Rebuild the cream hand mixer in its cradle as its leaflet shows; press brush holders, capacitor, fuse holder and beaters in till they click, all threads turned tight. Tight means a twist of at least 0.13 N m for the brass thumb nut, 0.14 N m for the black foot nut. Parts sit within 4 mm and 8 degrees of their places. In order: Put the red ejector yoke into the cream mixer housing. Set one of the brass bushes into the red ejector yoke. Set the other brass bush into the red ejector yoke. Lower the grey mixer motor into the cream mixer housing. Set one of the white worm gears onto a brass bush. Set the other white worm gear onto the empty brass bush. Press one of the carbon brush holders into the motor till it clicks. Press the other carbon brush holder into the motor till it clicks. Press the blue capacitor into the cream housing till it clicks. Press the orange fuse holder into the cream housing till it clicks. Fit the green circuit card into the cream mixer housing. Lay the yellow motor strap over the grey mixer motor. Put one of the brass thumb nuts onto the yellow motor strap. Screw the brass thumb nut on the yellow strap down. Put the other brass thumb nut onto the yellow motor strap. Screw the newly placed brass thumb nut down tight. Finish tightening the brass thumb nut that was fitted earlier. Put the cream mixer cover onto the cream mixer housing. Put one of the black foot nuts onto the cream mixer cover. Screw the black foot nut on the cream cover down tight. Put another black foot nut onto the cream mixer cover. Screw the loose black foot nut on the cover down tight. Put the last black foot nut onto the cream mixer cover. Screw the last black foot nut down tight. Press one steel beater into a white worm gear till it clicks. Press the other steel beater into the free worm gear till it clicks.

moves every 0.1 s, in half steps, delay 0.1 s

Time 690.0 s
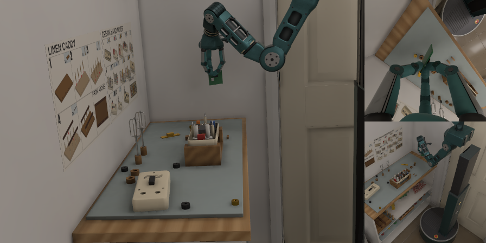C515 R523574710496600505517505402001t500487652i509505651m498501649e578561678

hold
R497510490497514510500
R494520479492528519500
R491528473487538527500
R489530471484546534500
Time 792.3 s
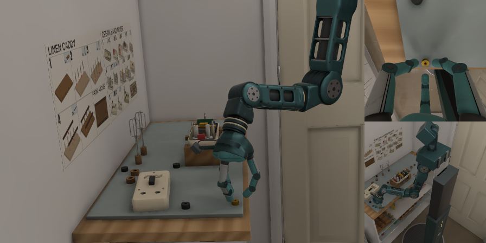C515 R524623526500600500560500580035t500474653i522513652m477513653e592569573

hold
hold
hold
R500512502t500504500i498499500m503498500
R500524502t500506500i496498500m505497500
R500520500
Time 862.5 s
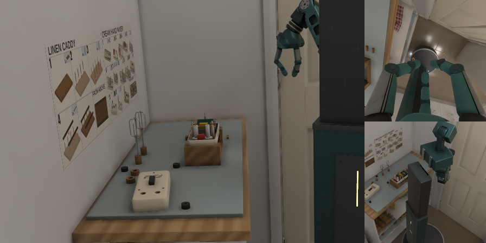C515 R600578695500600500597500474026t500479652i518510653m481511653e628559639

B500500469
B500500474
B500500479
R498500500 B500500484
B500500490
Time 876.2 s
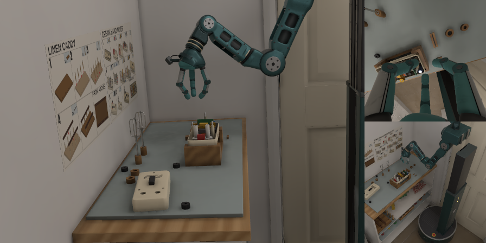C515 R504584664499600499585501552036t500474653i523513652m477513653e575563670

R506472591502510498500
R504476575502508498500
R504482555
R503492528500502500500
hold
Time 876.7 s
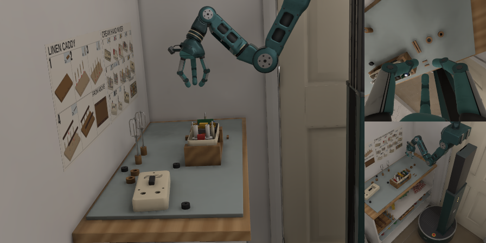C515 R506578684500600500589500546036t500474653i523513652m477513653e572561679

hold
hold
B499500500
B491500500
R500498500 B479500500
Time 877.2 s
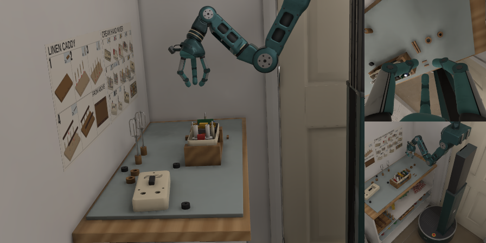C515 R506578684500600500589500546036t500474653i523513652m477513653e572561679

B472500501
B477500502
hold
B498500505
B501500509
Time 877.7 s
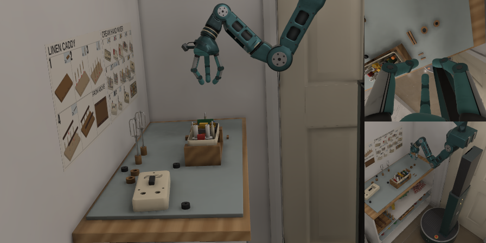C515 R518576682499600500589501546036t500474653i523513652m477513653e582561678

B501500516
B501500522
B500500528
B499500534
R502500498 B499500541
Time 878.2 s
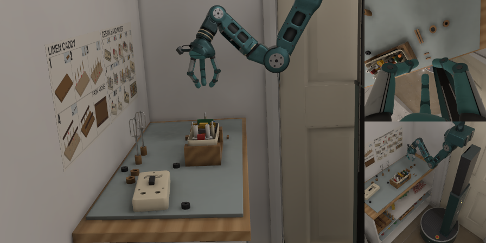C515 R515578672500600500585500553036t500474653i523513652m477513653e580561674

B500500547
B500500552
B500500556
R502498498 B500500560
B500500565
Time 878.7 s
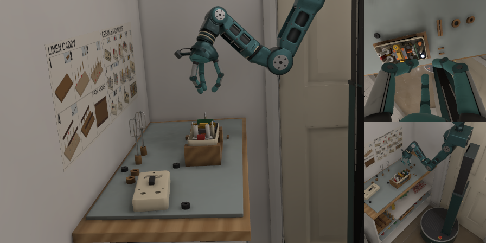C515 R515578649500600500573500568036t500474653i523513652m477513653e580561663

B500500569
R500500498 B500500574
B500500576
B500500579
B500500581
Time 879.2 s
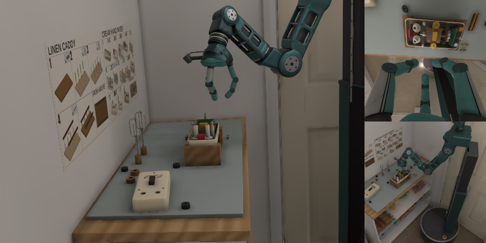C515 R525578616500600500552500585036t500474653i523513652m477513653e583561648

B500500583
B500500584
B500500586
B500500587
B500500587
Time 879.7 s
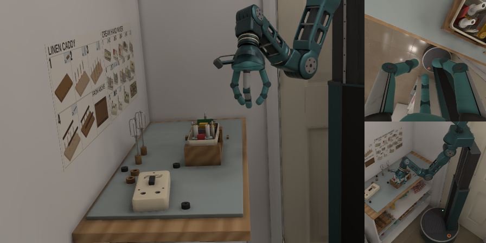C515 R546578583500600500523500597036t500474653i523513652m477513653e591561632

B499500586
B499500585
B500500584
B500500582
B500500580
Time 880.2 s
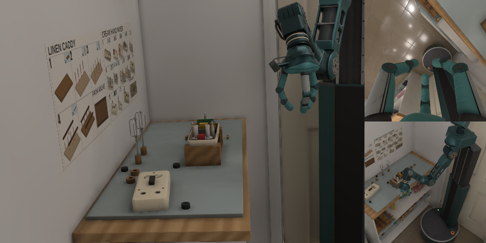C515 R577578558500600500492500600036t500474653i523513652m477513653e604561618

B500500577
B500500573
B500500570
B500500566
B500500562
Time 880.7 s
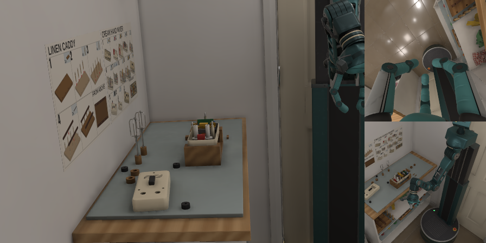C515 R609578545500600500464500593036t500474653i523513652m477513653e619561610

B500500556
R498500500 B500500551
B500500547
B500500542
B500500535
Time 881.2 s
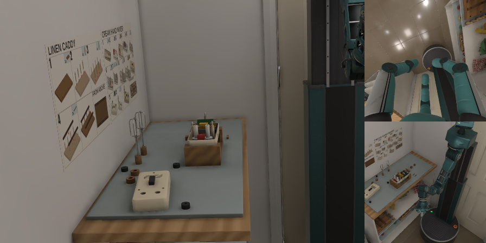C515 R633578541500600500447500585036t500474653i523513652m477513653e631561607

R498500502 B500500529
B500500523
B500500517
R498500500 B500500511
B500500505
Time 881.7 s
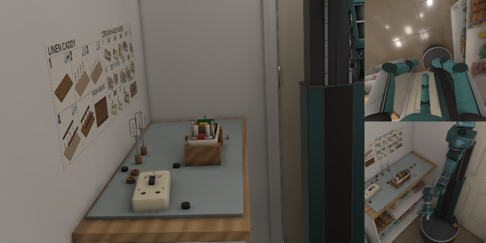C515 R645578542500600500439500579036t500474653i523513652m477513653e637561607

B506500506
B517500515
B531501527
B543502537
R505506487 B553502544
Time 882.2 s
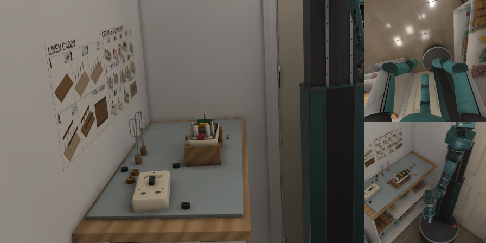C515 R653577534501600499434501575036t500474653i523513652m477513653e641561600

B559502548
B563503552
B563503554
B559503550
B551502544
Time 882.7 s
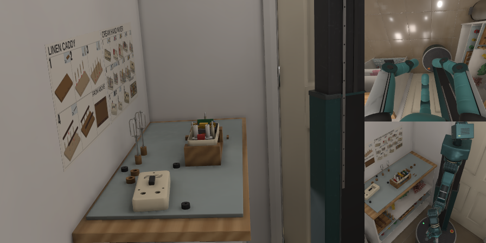C515 R683578506500600500421500562036t500474653i523513652m477513653e657561570

B542502536
B531501526
B518501514
R493496507 B506500503
B500500496
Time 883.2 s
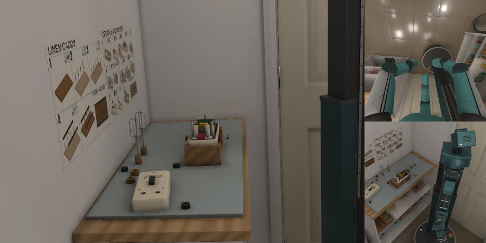C515 R701578493500600501415500553036t500474653i523513652m477513653e671561553

B501500490
B503500485
B505500480
B507500474
B508500469
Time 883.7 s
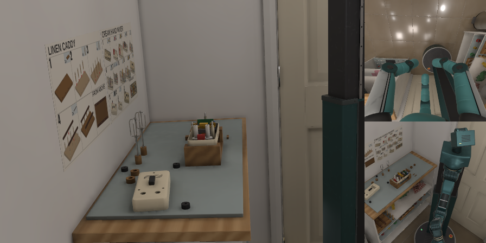C515 R695578490500600500418500558036t500474653i523513652m477513653e669561551

R498498500 B509500463
B510500459
B511500453
B512500449
R500502498 B514500445
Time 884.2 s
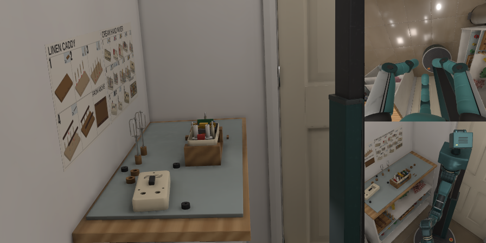C515 R678578480500600500428500569036t500474653i523513652m477513653e662561545

B515500441
R498500500 B516500436
B516499431
B517499427
R498500500 B518499425
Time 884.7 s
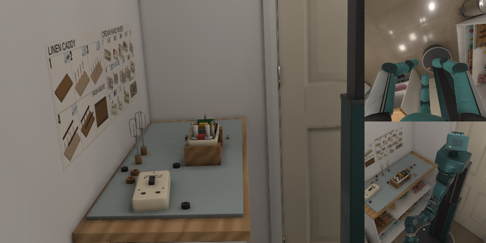C515 R650578470500600500446500584036t500474653i523513652m477513653e650561536

B519499422
B520499418
B520499416
B521498414
R498500502 B521498412
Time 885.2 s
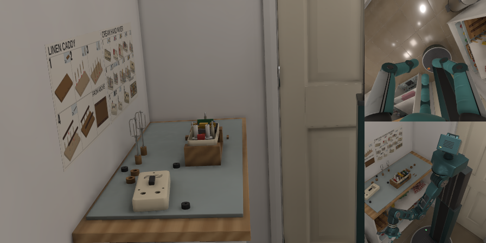C515 R613578466500600500472500596036t500474653i523513652m477513653e632561530

B521498412
B521498411
B522498411
B522498411
B522498411
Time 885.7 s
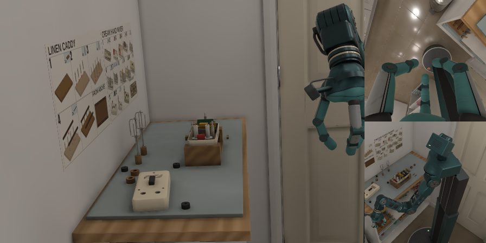C515 R572578475500600500504500600036t500474653i523513652m477513653e610561530

B522498412
B521498413
B521498414
B521498416
B520498418
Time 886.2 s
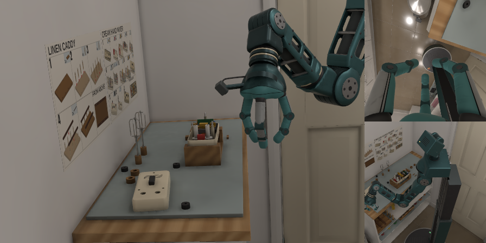C515 R536578497500600500536500593036t500474653i523513652m477513653e590561536

B519498421
B519498423
B519498427
B518498430
B516498433
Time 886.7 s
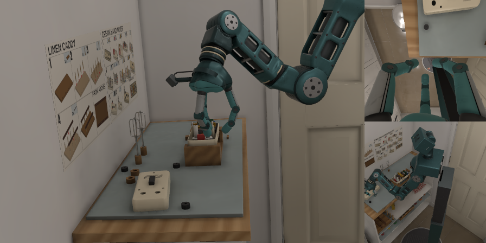C515 R511578525500600500561500579036t500474653i523513652m477513653e574561547

B515498437
B515498441
R502498498 B514499445
B513499450
B512499453
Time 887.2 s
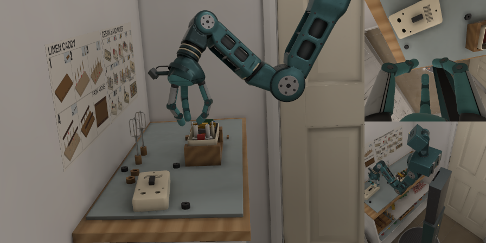C515 R498578552500600500578500563036t500474653i523513652m477513653e564561559

R500500500 B510499457
B509499462
B508499468
B507499473
R500500498 B505499478
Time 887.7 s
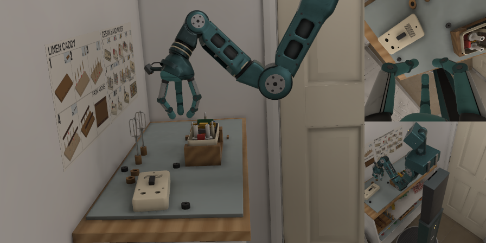C515 R493578570500600500586500551036t500474653i523513652m477513653e559561568

B504499482
B502499488
B501499493
hold
hold
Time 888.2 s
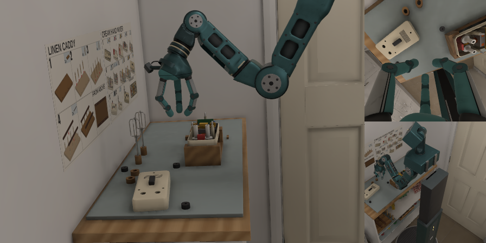C515 R492578575500600500588500547036t500474653i523513652m477513653e558561572

R500500498
hold
hold
hold
R487520487 B500500500
R471544473
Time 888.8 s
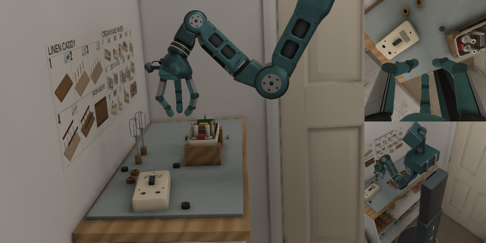C515 R492578575500600500588500547036t500474653i523513652m477513653e558561572

R458566459500498500500
R449576452
R443582448500498502500
R443582450500498502500
R445582450500498502500
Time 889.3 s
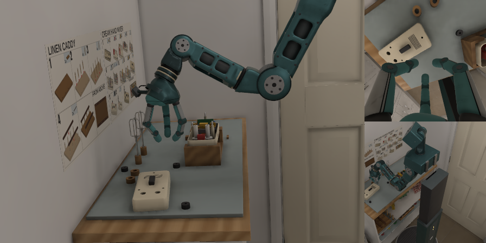C515 R481595565501600500588499548036t500474653i523513652m477513653e557561567

R451580454500498502500
R467562468
R484542484
R494520495
hold
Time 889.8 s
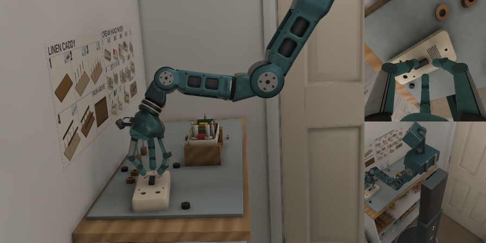C515 R470613555501600500587499549036t500474653i523513652m477513653e551558563

hold
hold
R498514500t500503500i498499500m503498500
R498526500500498500500t500505500i496498500m505497500
R498522500t500505500
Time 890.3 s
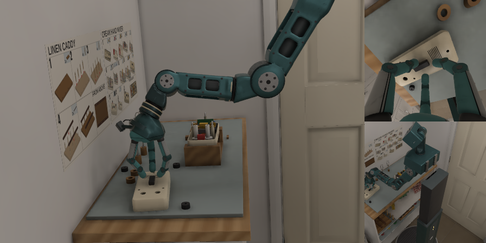C515 R470615555500600500587500549035t500475653i523513652m478513653e551558563

R498510500t500505500i496498500m505497500
R500504500t500505500i496498500m505497500
Rt500505500i496498500m505497500
Rt500505500i496498500m505497500
Rt500501500i496497500m501499500
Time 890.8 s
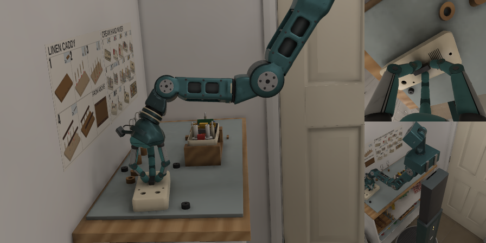C515 R470618555500600499587500550020t500483653i517510652m484509653e551558563

Ri496497500
Rt500507496i493496496m509495495
Rt500518490i480489487m523487486
R500502500t500527484i470483476m533481474
R500494500t500528482i469482474m535480472
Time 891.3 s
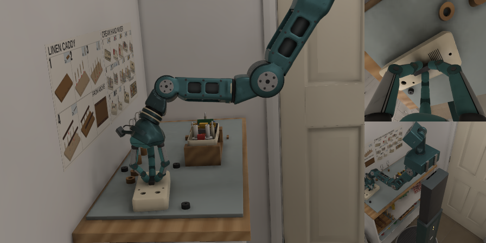C515 R470618555500600500587500550014t500485652i513508652m486508652e551558563

R500484500t500525485i472484479m531482476
R505472507t500520489i479488486m525485483
R510462519m525485483
R523450545500502500500t500521488i479488485m527484481
R535438566500504500500t500524486i476486482m530482478
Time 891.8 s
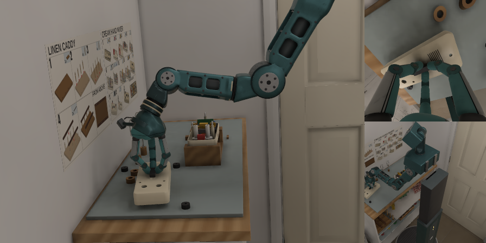C515 R471611558500600500587500549013t500485652i512507651m486508652e552559564

R540436577t500526484i473484479m532480474
R542436581500504500500t500527483i472484477m534480472
R542436581i472484478m533479473
R542438579500504498500m533479473
R542440581500504498500m533479473
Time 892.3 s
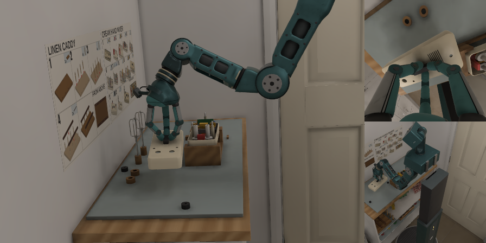C515 R482594579499600499589501547012t500486652i511506650m487508652e558561571

R543444585500504498500i473485479m533479472
R547456590500504498500m533479472
R548468594500506498500i474485480m533479472
R550482598m533479472
R550490598502504498500t499527483m533479472
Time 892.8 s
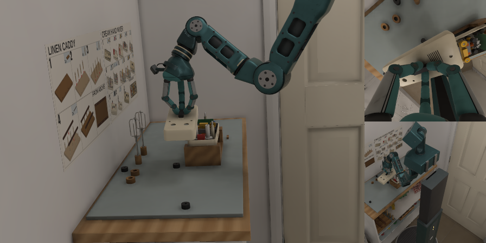C515 R494583602499600499591501542011t500486652i511506650m487508652e559560581

R552496598500504498500t499527483m533478472
R550500596500504498500t499527483m533478472
R548504592t499527483m533478472
R543506583500502500500t499527483m533478472
R528512553t499527483m533478472
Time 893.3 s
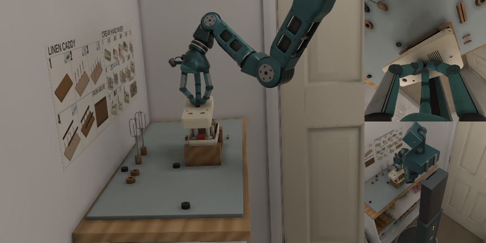C515 R508583628500600500592500540011t500486652i511506650m487508652e563558593

R512516523t499527483m532478472
Rt499527483m532477472
R500502498t499527483i474486481m532477472
R500500498502500500500t499528483m532477472
Rt499528483m532477472
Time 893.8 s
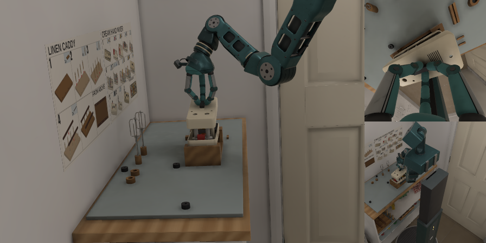C515 R510585633500600500592500539011t500486652i511506650m487508652e565558597

R500498500498500500500t499528482i475486481m532477471
R500498504486502500500t499528482m533477471
R499498506474502501500t499528482m533476471
R499500506480500502500t499528482i475486482m533476471
R500500502492500501500t499528482i475486482m532476471
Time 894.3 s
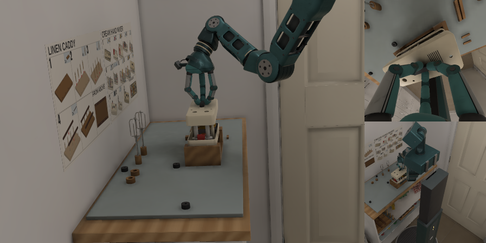C515 R510585634499599488592505538011t500486652i511506650m487508652e565556600

Rt499528482m532476471
Rt499528482i476486482m532476471
Rt499528482m533476471
Rt499528482i476487483m532476471
R500518500t499528482m532476471
